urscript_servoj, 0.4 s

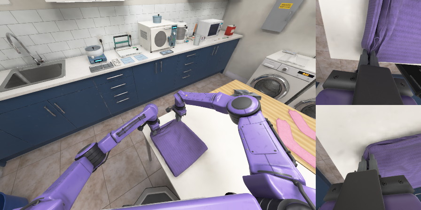R joints 96 23 51 66 91 77 -104, 584 -204 865, -9 -5 -99, -89 -44 10, 9. L joints 50 8 118 77 -86 -122 34, 490 -12 865, -9 -5 -100, -89 -44 10, 9. Torso joints 809. Base. Camera 129 -7 1525, 68 -6 -73, -9 -100 0
servoj([1.6678, 0.4034, 0.8895, 1.1460, 1.5964, 1.3465, -1.8098]) # right
rq_move(229) # right
servoj([0.8704, 0.1410, 2.0681, 1.3440, -1.5043, -2.1236, 0.5947]) # left
rq_move(231) # left
set_torso([0.809])
set_base([0.000, 0.000, 0.0000])

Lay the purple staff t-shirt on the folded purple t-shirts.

servoj([1.7925, 0.4864, 0.8797, 1.3035, 1.5819, 1.3879, -1.7800]) # right
rq_move(241) # right
servoj([0.9339, 0.1592, 2.0549, 1.4429, -1.3519, -2.2481, 0.7595]) # left
rq_move(240) # left
set_base([0.000, 0.000, -0.0003])
